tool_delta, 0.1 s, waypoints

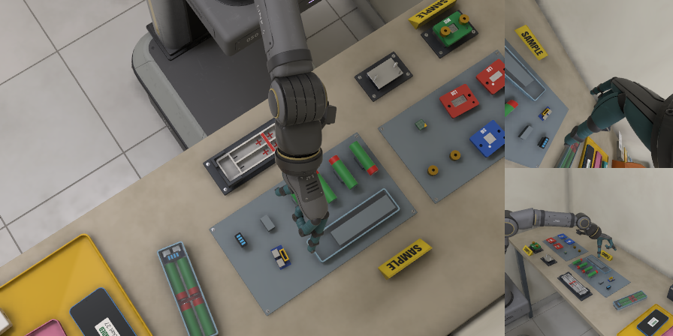R 68 1059 222, -29 94 -20, 47 -4 -88, 61, tips 13 -11 103, 13 89 104, 5 37 63. Base. Camera 1230, 0 96 28, 100 0 0

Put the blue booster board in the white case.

R510500526500500500501t500500500i500500500m500500501 B500500500
